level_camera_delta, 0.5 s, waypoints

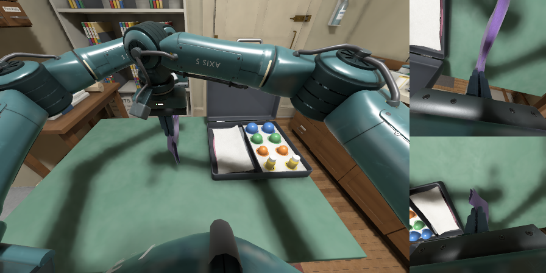R -100 242 310, -2 99 13, -100 -1 -7, 2. L -112 244 487, 0 99 13, -100 1 -7, 2. Base. Head 6 40. Camera 416, 0 65 76, 100 0 0

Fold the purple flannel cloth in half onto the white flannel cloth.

R500500499500500500501 L500500501500500500499 B508436487 E500500
